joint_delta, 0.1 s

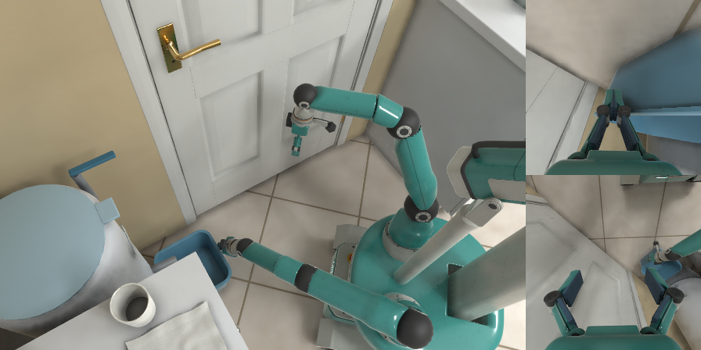R joints -3 22 69 -20 90 3, 502 -290 621, 0 0 -100, 0 100 0, 96. L joints -10 104 27 -32 21 31, 733 -34 124, 53 -19 -82, 6 98 -19, 0. Torso joints 18. Camera 449 486 1769, 10 -47 -87, -97 -24 2

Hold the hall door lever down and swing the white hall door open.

L488464580411469603500
